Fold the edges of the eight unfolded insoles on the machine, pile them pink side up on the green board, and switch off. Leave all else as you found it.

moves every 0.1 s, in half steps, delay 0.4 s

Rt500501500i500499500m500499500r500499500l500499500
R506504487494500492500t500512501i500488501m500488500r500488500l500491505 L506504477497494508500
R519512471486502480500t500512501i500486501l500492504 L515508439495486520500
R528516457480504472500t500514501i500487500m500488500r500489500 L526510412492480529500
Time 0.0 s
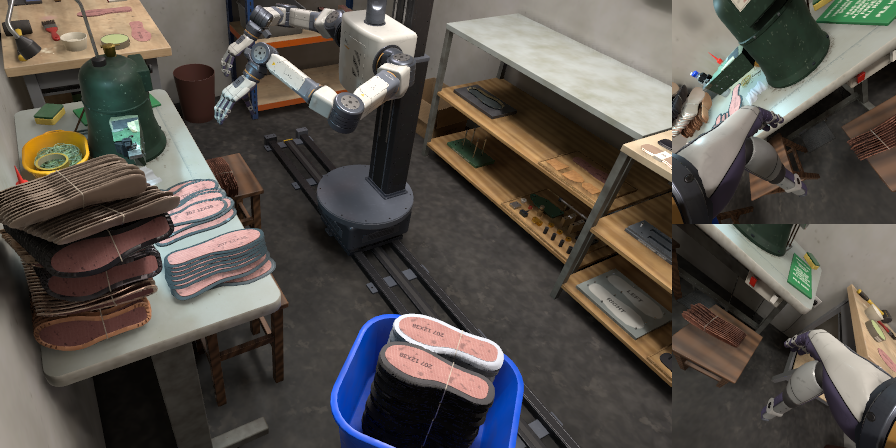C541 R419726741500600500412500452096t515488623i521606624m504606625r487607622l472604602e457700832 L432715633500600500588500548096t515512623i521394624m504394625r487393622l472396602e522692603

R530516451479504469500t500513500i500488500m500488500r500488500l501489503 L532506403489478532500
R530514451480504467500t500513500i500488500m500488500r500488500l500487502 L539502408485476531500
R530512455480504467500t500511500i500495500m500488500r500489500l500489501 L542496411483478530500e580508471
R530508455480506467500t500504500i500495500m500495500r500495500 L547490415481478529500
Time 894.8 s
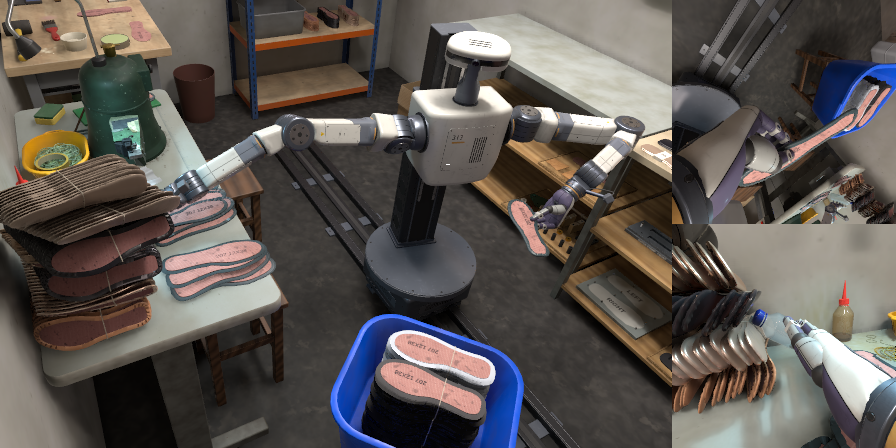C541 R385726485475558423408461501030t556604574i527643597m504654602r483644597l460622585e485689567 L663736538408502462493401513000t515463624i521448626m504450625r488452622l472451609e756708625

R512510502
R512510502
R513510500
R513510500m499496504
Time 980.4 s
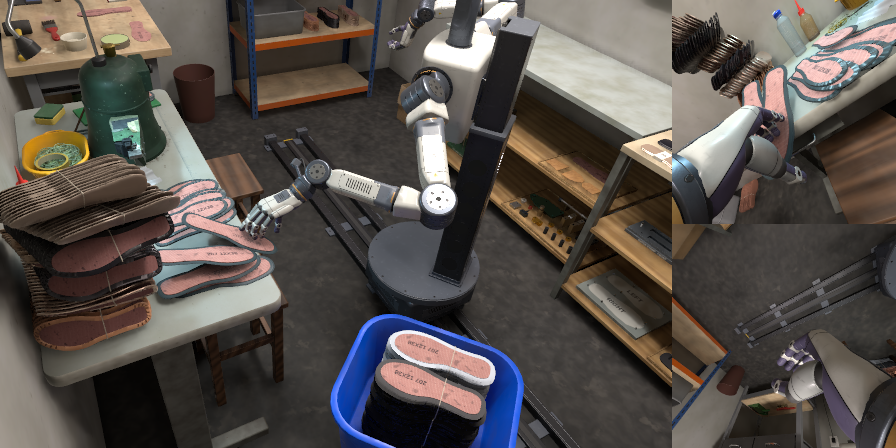C541 R574706803428531562523595480022t515528624i521565626m504565626r487565622l473567609e675650750 L468738517471595484583533545088t518506625i523395625m504412624r488406624l472410608e581702506

L492424493523472512500t500484501m500518502l500508504e486486493
L478384501529464525500t500488500i500510500m500514501r500512500l500508504
L469372517531460534500t500491499i500508499m500512500r500512500l500509503
L458380541536460538500t500487500i500510500m500512500r500512500l500510502e432468487
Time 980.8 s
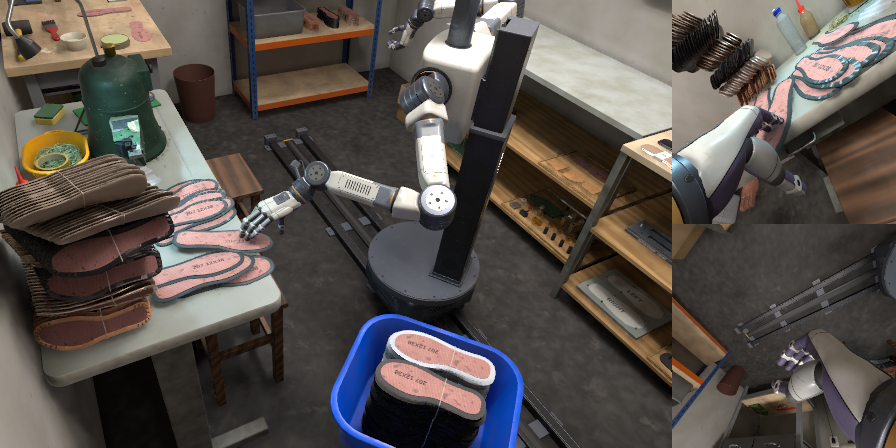C541 R574705803428531562524595480022t515528624i521565626m504565626r487565622l473567609e675650750 L468739517472595485583532546096t515509624i521397625m504390624r488397621l472399604e580703506

L453394562544458543500t500492500i500510500m500512500r500512500l500514501e419436478
L455428582554458544500t500495500i500511500m500512500r500505500l500511500e417416477
L463454595566456546500t500498500i500504500m500505500r500505500l500503500e414412487
L473486595572452542500t500497500i500505500m500505500l500502500e415412494
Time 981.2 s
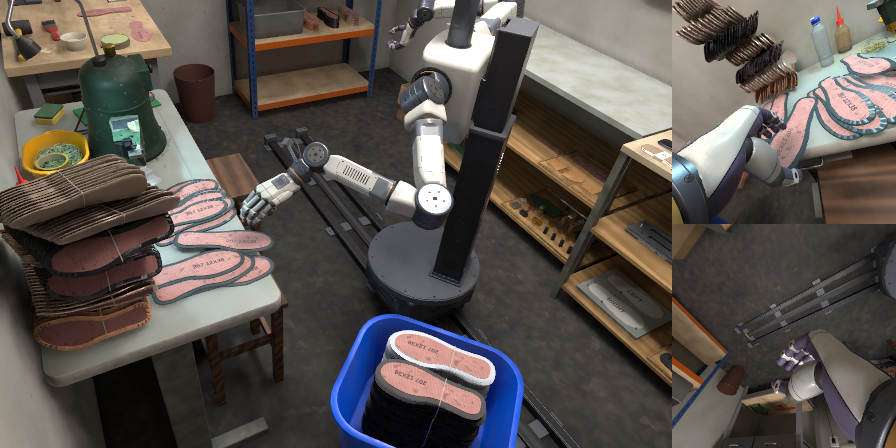C541 R574705802428531562524595480022t515528624i521565626m504565626r487565622l473567609e675650750 L463717518457590495562533571065t515491624i521413626m504410625r487415622l472411609e572699505

L485510586575450541500t500497500m500504500e418420503
L498534565573446538500t500499500m500501500e426430510
L510548550574444536500t500494499i500504499m500502499e433440515
L522556529571440533500t500499500i500500499m500501500e443458518
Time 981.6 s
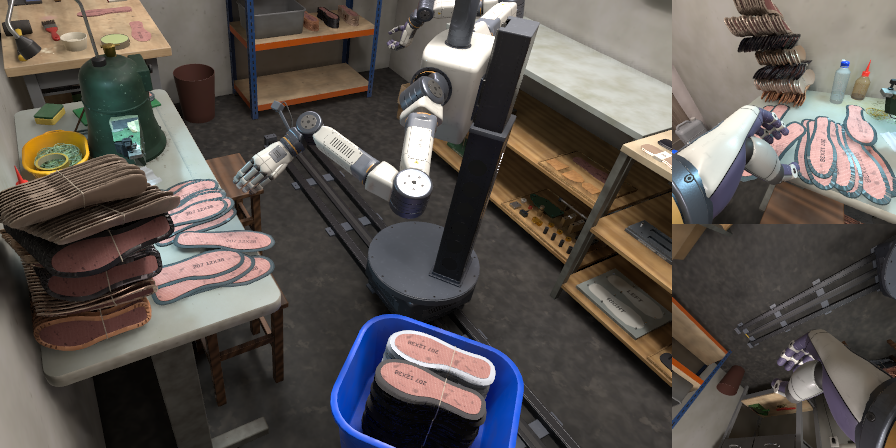C541 R574705802428531562524595480022t515528624i521565626m504565626r487565622l473567609e675650750 L453703536431571511529514595046t515484624i521423626m504422626r487424622l472422610e555682502

L530562512567436532500i500499500
L539566492562430534500
L543568479556428534500
L550568465551426537500
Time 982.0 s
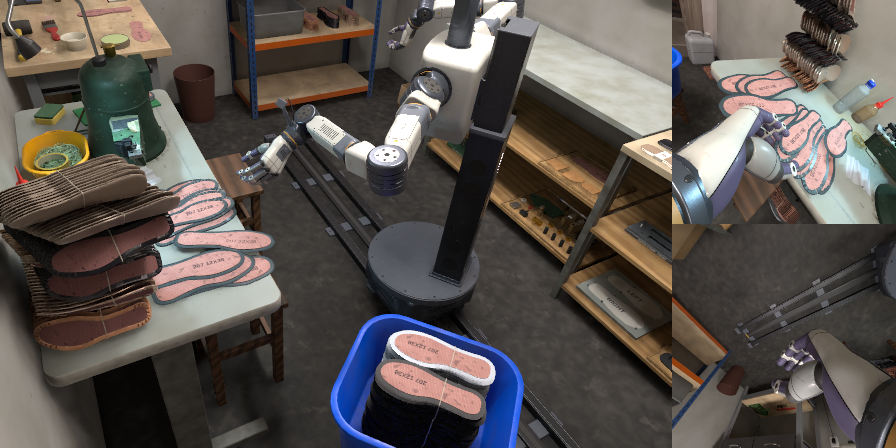C541 R574705802428531562524595480022t515528624i521565626m504565626r487565622l473567609e675650750 L452708547413547512499474596040t515481624i521427626m504425625r487425622l472424609e544672504

L556566456546424539500
L559562446541420542500
L559558440535418544500
L558554436528418548500
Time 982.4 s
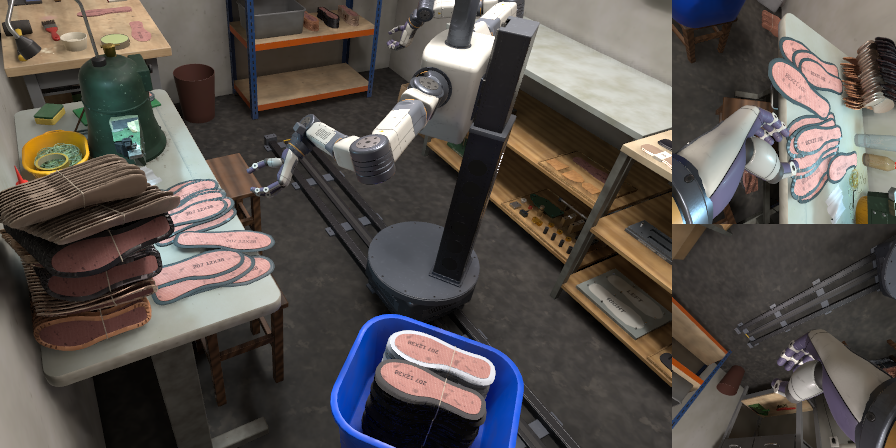C541 R574705802428531562524595480022t515528624i521565626m504565626r487565622l473567609e675650750 L460721545405523479469429563040t515481624i521426625m504426625r487425622l472424609e534668508

L555552434522422552500
L537536454514446539500
L518516479506474519500
hold
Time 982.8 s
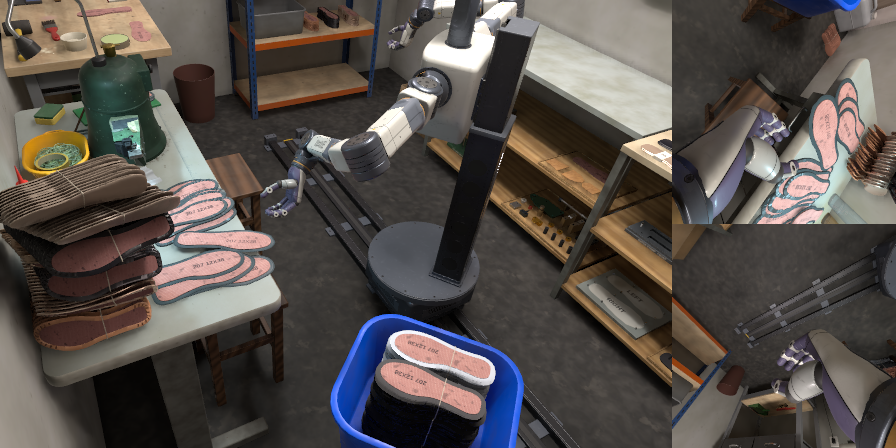C541 R574705802428531562524595480022t515528624i521565626m504565626r487565622l473567609e675650750 L471732535420510441468410528040t515481624i521426625m504426625r487425622l472424609e532669509

hold
hold
hold
hold
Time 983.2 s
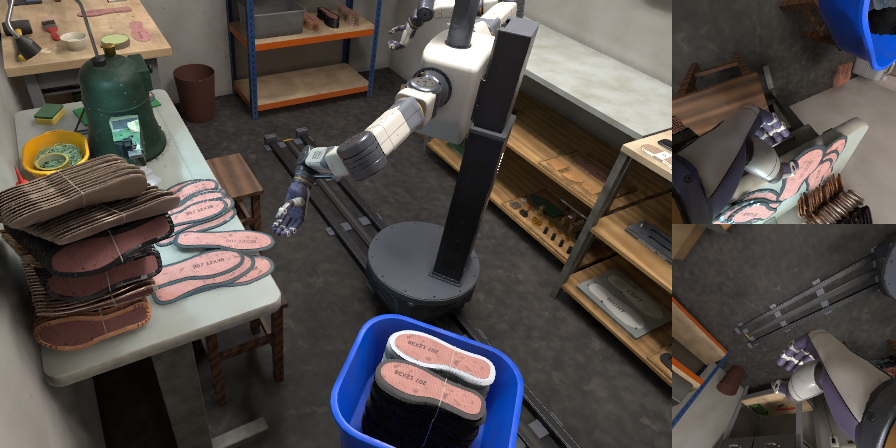C541 R574705802428531562524595480022t515528624i521565626m504565626r487565622l473567609e675650750 L480739524447500415486401509040t515481624i521426625m504426625r487425622l472424609e530669510

hold
hold
hold
hold
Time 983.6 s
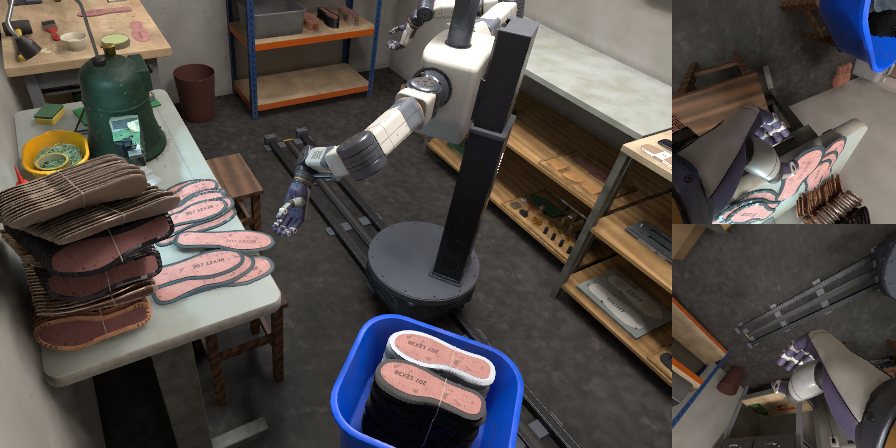C541 R574705802428531562524595480022t515528624i521565626m504565626r487565622l473567609e675650750 L480739524447500415486401509040t515481624i521426625m504426625r487425622l472424609e530669510

hold
hold
hold
hold
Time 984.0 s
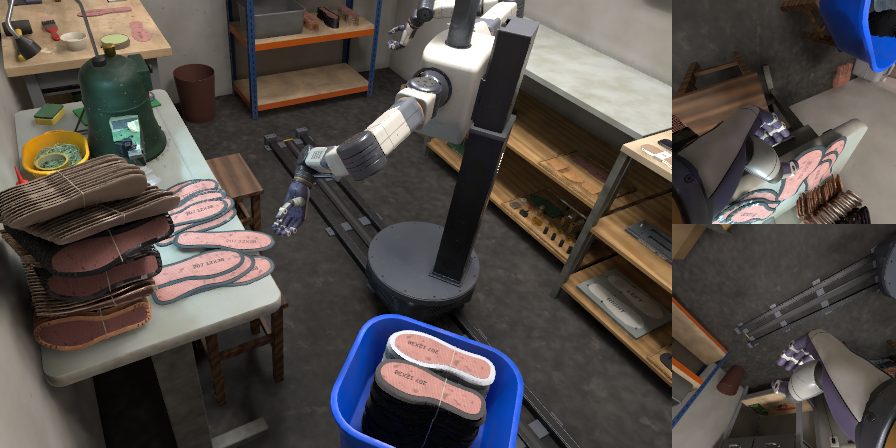C541 R574705802428531562524595480022t515528624i521565626m504565626r487565622l473567609e675650750 L480739524447500415485401509040t515481624i521426625m504426625r487425622l472424609e530669510

hold
hold
hold
hold
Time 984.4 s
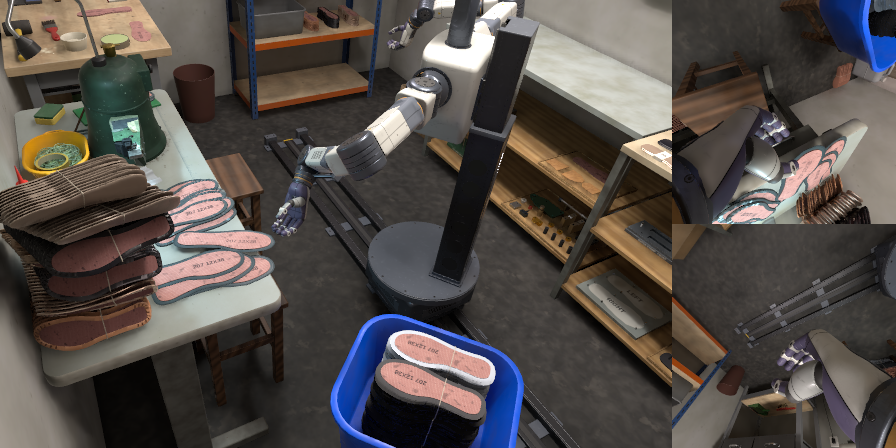C541 R574705802428531562524595480022t515528624i521565626m504565626r487565622l473567609e675650750 L480739524447500415485401509040t515481624i521426625m504426625r487425622l472424609e530669510

hold
hold
hold
hold
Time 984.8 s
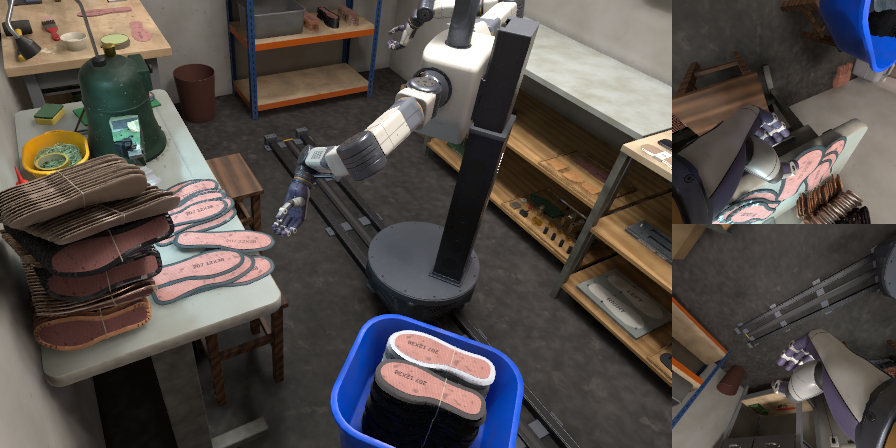C541 R574705802428531562524595480022t515528624i521565626m504565626r487565622l473567609e675650750 L480739524447500415486401509040t515481624i521426625m504426625r487425622l472424609e530669510

hold
hold
hold
hold
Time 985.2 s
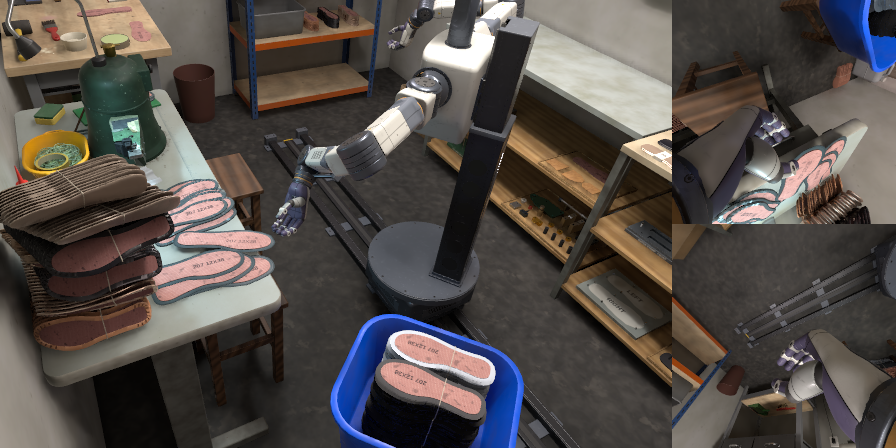C541 R574705802428531562524595480022t515528624i521565626m504565626r487565622l473567609e675650750 L480739524447500415485401509040t515481624i521426625m504426625r487425622l472424609e530669510

hold
hold
L489498477501508498500t500495500i500505500m500505500r500505500l500504500
L480494455503518499500
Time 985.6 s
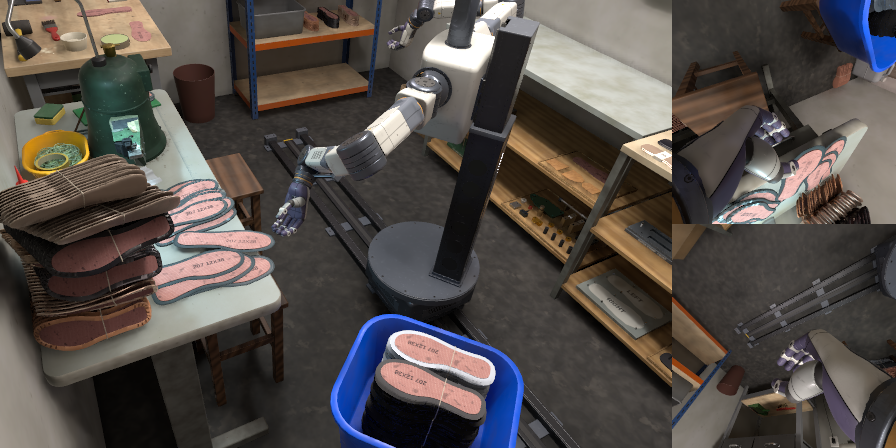C541 R574705802428531562524595480022t515528624i521565626m504565626r487565622l473567609e675650750 L480739524447500415485401509040t515481624i521426625m504426625r487425622l472424609e530669510

L475492443503524499500t500495500i500506500m500505500r500505500l500504500
L477492445503524499500t500496500i500506500m500505500r500505500l500505500e567492466
L476494454501518498500t500496500i500506500m500505500r500505500l500505500e547490480
L476496460500512500500t500496500i500506500m500506500r500505500l500506500e529492489
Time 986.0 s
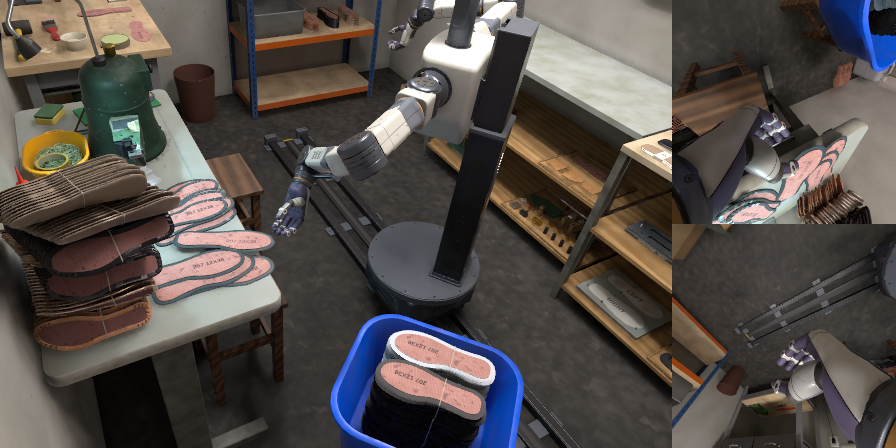C541 R574705803428531562524595480022t515528624i521565626m504565626r487565622l473567609e675650750 L479739523445500416485402509038t515480624i521427626m504427626r487426622l472425609e531669510

L475500468500506500500t500496500i500506500m500506500r500505500l500506500e514500496
L478500473t500496500i500506500m500506500r500505500l501506500e507502498
L486500485t500496500i500506500m500506500r500505500l501506500
L494500494t500495500i500506500m500506500r500505500l500506500
